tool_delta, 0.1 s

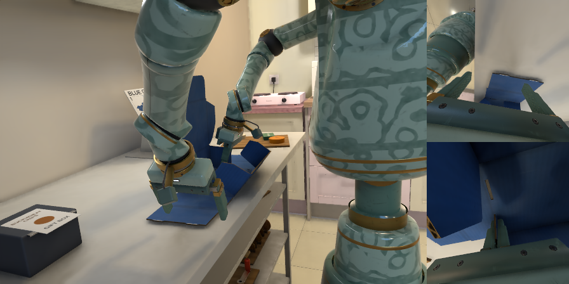R 11 295 1031, -29 95 10, -36 -1 -93, 2. L -59 265 618, 13 89 43, -93 -3 36, 110. Base. Camera 1173, -2 21 98, 100 8 0

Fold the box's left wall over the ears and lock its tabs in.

R502498509492500504498 L520495524503496501500 B500500500
